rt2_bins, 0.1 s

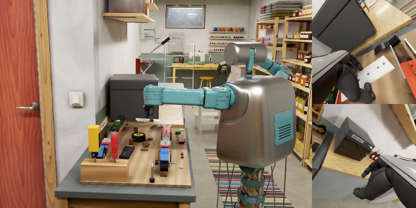R 459 -308 1217, 17 5 -98, 95 26 18, 21, tips 15 22 125, 15 72 126, 6 44 74. L 565 240 986, 0 0 -100, -93 36 0, 24, tips 17 -20 107, 17 -74 107, 7 -45 62. Base. Camera -854 1476 1495, 72 -66 -21, -67 -74 1

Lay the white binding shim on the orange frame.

0 128 128 128 128 128 128 198 128 128 128 128 128 128 128 128 128 124 127 128 128 129 114 230 128 128 128 128 128 128 128 128 128 128 128 128
